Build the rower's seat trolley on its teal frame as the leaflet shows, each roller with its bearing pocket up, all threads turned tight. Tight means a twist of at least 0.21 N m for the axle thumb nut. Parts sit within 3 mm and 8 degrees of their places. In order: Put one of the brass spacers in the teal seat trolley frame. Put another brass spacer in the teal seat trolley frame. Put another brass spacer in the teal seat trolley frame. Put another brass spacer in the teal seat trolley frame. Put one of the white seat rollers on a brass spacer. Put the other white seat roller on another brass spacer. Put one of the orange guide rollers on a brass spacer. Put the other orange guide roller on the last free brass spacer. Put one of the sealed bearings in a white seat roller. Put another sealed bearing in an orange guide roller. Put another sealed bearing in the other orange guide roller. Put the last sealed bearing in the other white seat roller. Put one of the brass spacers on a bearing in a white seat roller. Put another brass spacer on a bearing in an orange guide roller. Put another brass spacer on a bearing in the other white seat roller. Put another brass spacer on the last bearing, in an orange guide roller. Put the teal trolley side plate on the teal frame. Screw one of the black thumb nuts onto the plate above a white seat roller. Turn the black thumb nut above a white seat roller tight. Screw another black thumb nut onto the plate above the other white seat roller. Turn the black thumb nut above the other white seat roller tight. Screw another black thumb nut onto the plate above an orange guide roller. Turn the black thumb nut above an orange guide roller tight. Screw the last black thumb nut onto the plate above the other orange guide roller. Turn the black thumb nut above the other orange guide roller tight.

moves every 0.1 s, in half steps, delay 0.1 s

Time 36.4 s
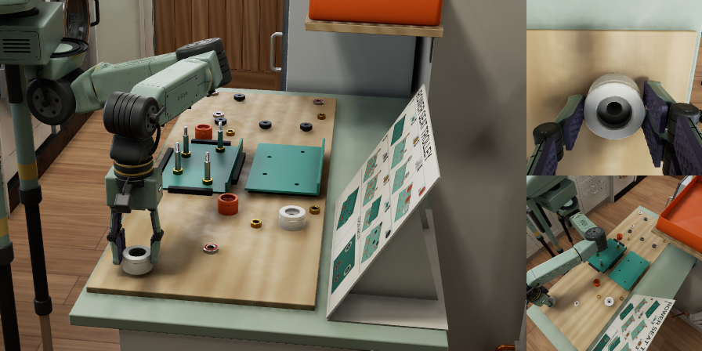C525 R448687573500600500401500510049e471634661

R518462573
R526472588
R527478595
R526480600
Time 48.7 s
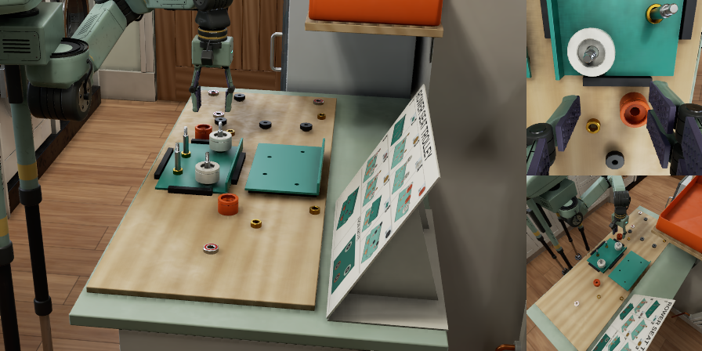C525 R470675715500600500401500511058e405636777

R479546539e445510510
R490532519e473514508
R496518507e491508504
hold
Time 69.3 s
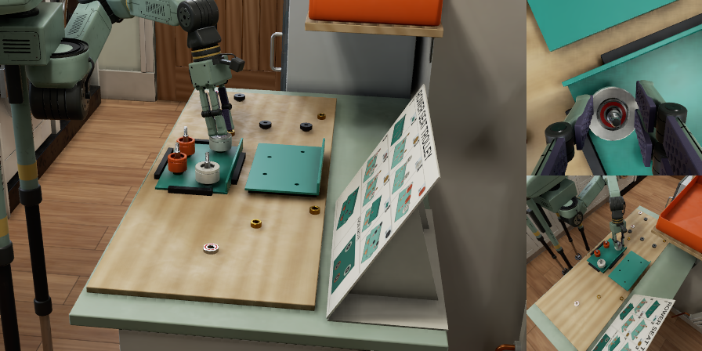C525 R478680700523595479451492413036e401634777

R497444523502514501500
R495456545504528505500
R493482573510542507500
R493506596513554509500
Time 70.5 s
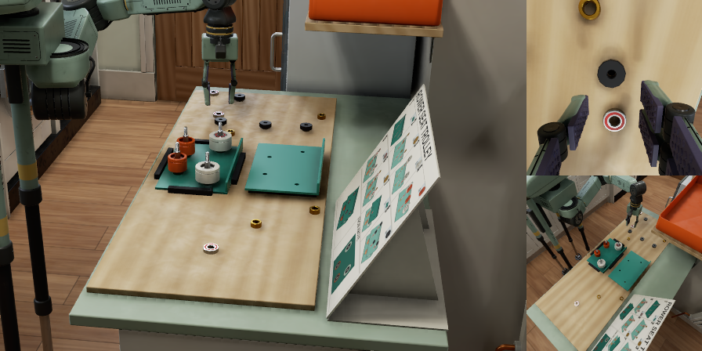C525 R474685753500600497400500501044e388641780

R497532535507522499500
R500520513
R499508502
hold
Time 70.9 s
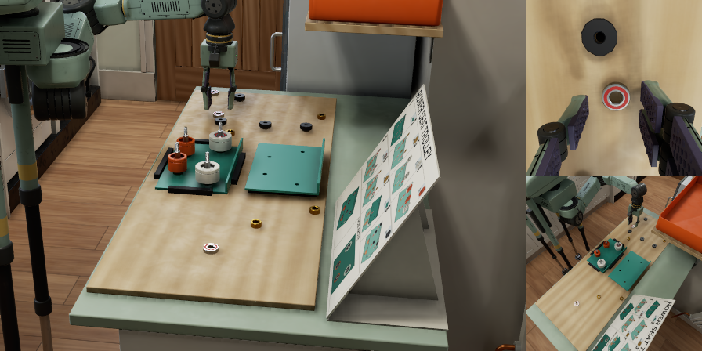C525 R473690758500600500401500511044e387644780

hold
hold
R500512500
R500520500
R500520500
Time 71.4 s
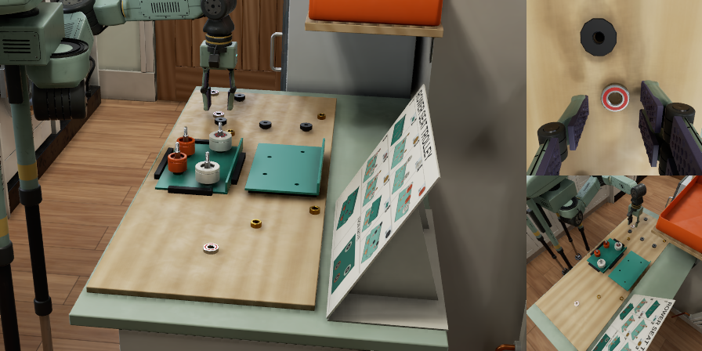C525 R473691758500600500401500511044e387645781

R499518502500500500473
R499512502
hold
hold
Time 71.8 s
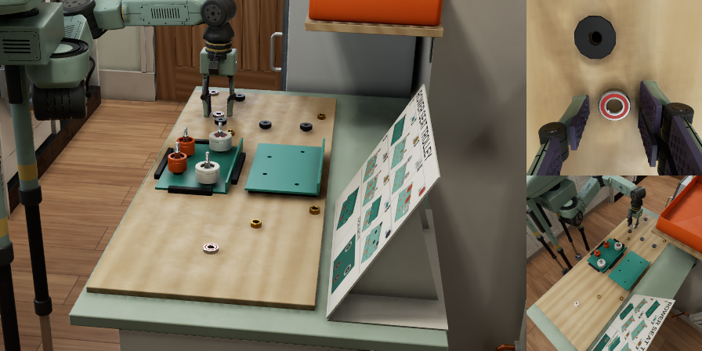C525 R473694758500600500401500511037e386646781

R500500500
hold
hold
hold
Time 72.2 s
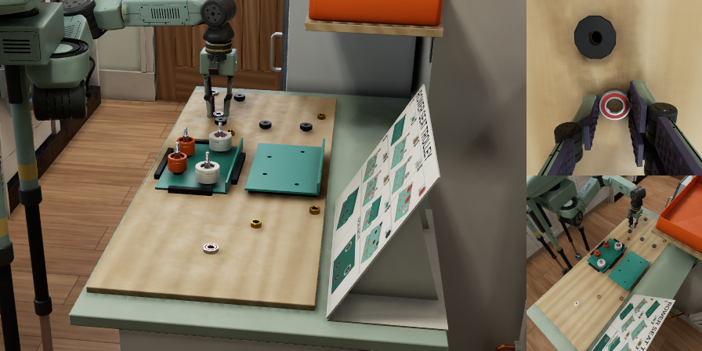C525 R473694758500600500401500511026e386646781

hold
R498476490
R496450478
R489446449
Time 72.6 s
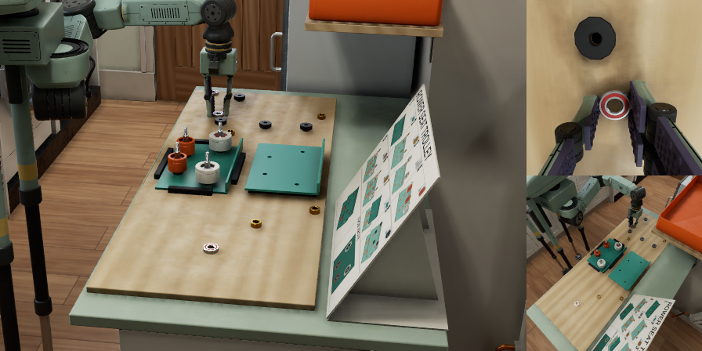C525 R473691757500600500401500510025e387643780

R481456420
R479466403
R477470398
R477472398
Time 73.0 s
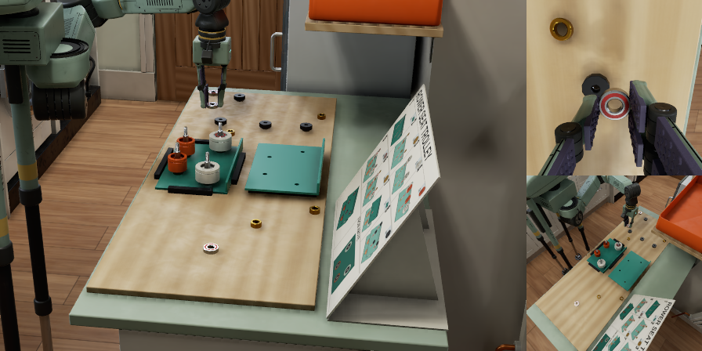C525 R468681736501600501401500511025e390636778

R477472398e528458485
R477472398e533454481
R478472396e543460482
R478474396e566482487
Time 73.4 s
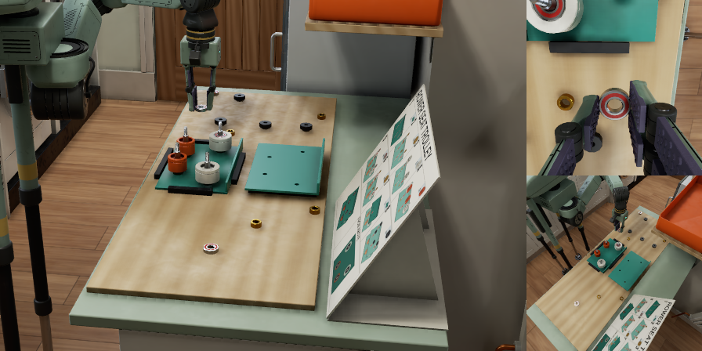C525 R464675717500600501401500511025e397626774

R478480400e571488485
R480490410e575498486
R483498425e567500485
R490504454e541500490
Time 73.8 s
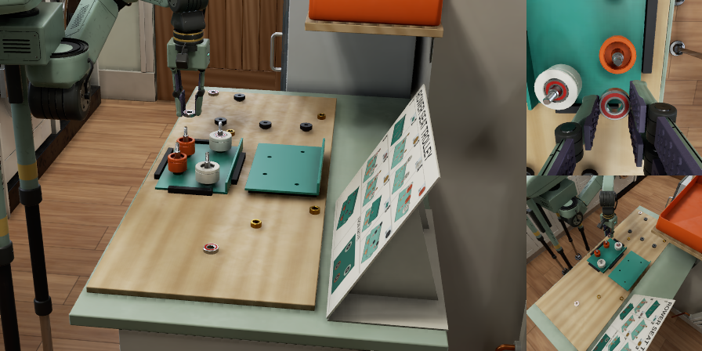C525 R459672697500600501401500511025e413625771

R498508483
R499506497
R500504500
hold
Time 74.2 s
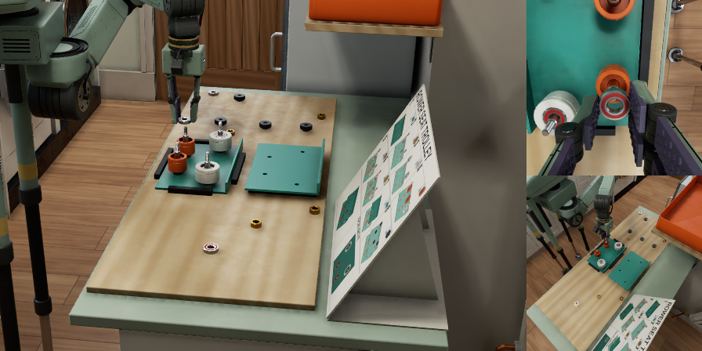C525 R458673693500600500401500511025e414625771

hold
R502514501
R504530502
R502534501500502500500
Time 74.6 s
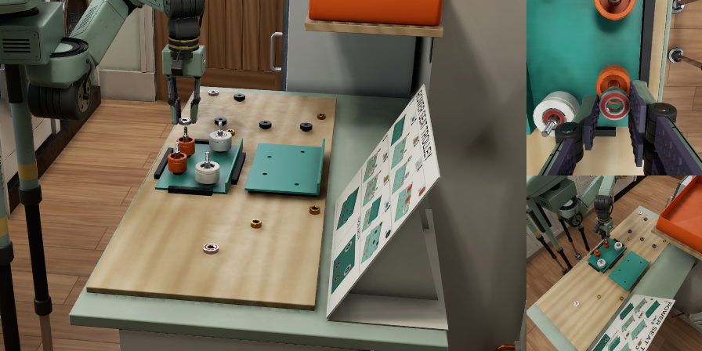C525 R458675693500600500401500511025e415626771

R502532501
R500530500
R500526500
R500516500
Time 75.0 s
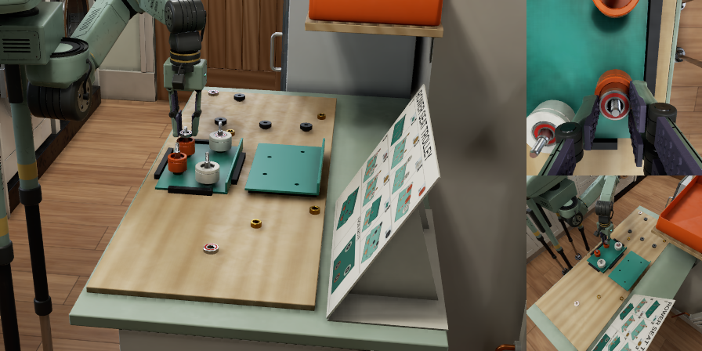C525 R459682693500600500401500511025e416628772

R500506500
hold
hold
R500500500500500500511
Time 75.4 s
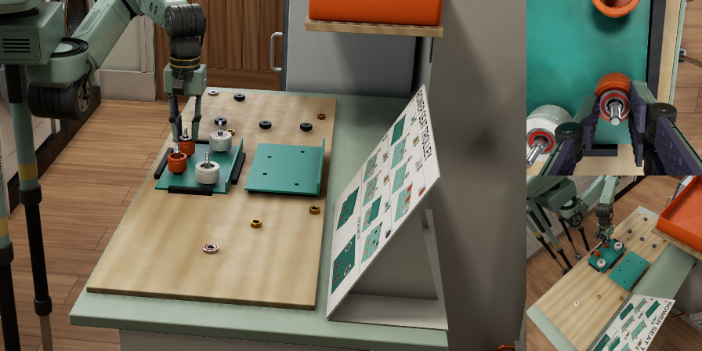C525 R459684693500600500401500511025e416629772

hold
hold
hold
R500484500
